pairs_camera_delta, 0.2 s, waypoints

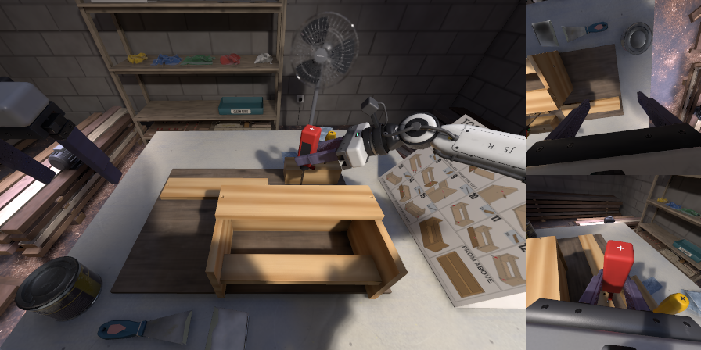R 115 -54 562, -72 12 68, 50 -59 63, 42. L -325 0 353, 0 53 85, -100 0 0, 112. Base. Head 0 43. Camera 530, 0 -73 -68

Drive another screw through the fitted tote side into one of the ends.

R: position x=+0 y=-4 z=-3 rotation rx=+0.0 ry=+0.0 rz=-0.1 grip=-10 | L: position x=+0 y=+0 z=+0 | base forward=+0 left=+0 turn_left=+0.0 | head pan=+0.1 tilt=+0.0
